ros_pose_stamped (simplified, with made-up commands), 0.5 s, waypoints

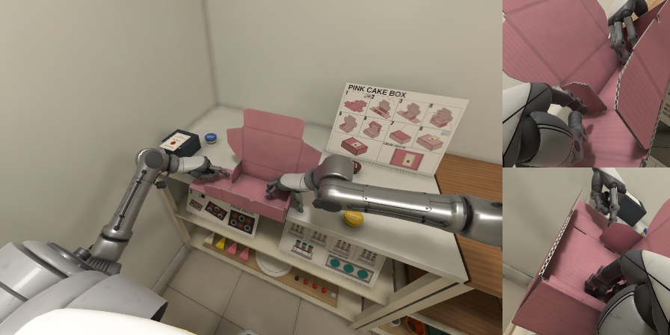R 552 103 875, 2 5 -100, 15 99 5, 104, tips 9 -10 133, 25 113 135, 7 112 135, -11 113 132. L 538 393 871, 27 -27 -92, -66 65 -38, 0, tips 27 -85 102, 31 -119 131, 6 -44 70, -11 -41 63. Base. Head 25 43. Camera 126 34 1434, 66 30 -68, 42 -91 0
right_pose: {position: {x: 0.5522, y: 0.1025, z: 0.8750}, orientation: {x: 0.075, y: 0.997, z: 0.025, w: 0.008}}
right_gripper: {position: 0.1037}
right_thumb: {thumb_x: 0.0088, thumb_y: -0.0097, thumb_z: 0.1331}
right_index: {index_x: 0.0252, index_y: 0.1128, index_z: 0.1348}
right_middle: {middle_x: 0.0067, middle_y: 0.1120, middle_z: 0.1354}
right_ring: {ring_x: -0.0115, ring_y: 0.1130, ring_z: 0.1316}
left_pose: {position: {x: 0.5377, y: 0.3934, z: 0.8710}, orientation: {x: -0.377, y: 0.906, z: -0.179, w: 0.076}}
left_gripper: {position: 0.0000}
left_thumb: {thumb_x: 0.0272, thumb_y: -0.0852, thumb_z: 0.1019}
left_index: {index_x: 0.0309, index_y: -0.1188, index_z: 0.1308}
left_middle: {middle_x: 0.0055, middle_y: -0.0439, middle_z: 0.0705}
left_ring: {ring_x: -0.0108, ring_y: -0.0407, ring_z: 0.0633}
base: {forward: 0.0000, left: 0.0000, turn_left: 0.000}
head: {pan: 0.428, tilt: 0.754}

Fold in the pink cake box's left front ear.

right_pose: {position: {x: 0.5519, y: 0.1014, z: 0.8624}, orientation: {x: 0.077, y: 0.997, z: 0.000, w: -0.001}}
right_thumb: {thumb_x: 0.0086, thumb_y: -0.0092, thumb_z: 0.1334}
right_middle: {middle_x: 0.0048, middle_y: 0.1151, middle_z: 0.1367}
right_ring: {ring_x: -0.0114, ring_y: 0.1127, ring_z: 0.1316}
left_pose: {position: {x: 0.4589, y: 0.4624, z: 0.8811}, orientation: {x: -0.327, y: 0.933, z: -0.141, w: 0.050}}
left_gripper: {position: 0.0004}
left_thumb: {thumb_x: 0.0275, thumb_y: -0.0858, thumb_z: 0.1020}
left_index: {index_x: 0.0311, index_y: -0.1190, index_z: 0.1308}
left_middle: {middle_x: 0.0060, middle_y: -0.0432, middle_z: 0.0702}
left_ring: {ring_x: -0.0108, ring_y: -0.0407, ring_z: 0.0632}
head: {pan: 0.426, tilt: 0.755}
